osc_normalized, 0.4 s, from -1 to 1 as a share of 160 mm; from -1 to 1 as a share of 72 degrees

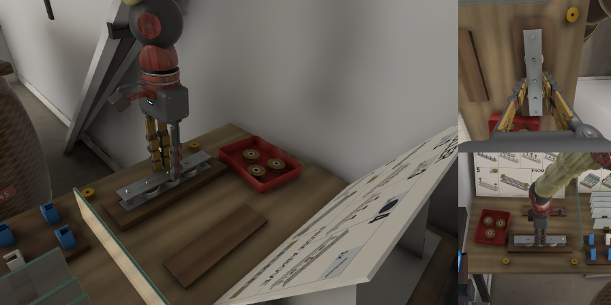R 494 183 61, -1 0 -100, -94 34 0, 35. Camera 790 -201 418, -32 76 -56, 91 42 5

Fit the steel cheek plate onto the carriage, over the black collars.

[0.000, 0.000, 0.000, 0.000, 0.000, 0.000, 0.31]
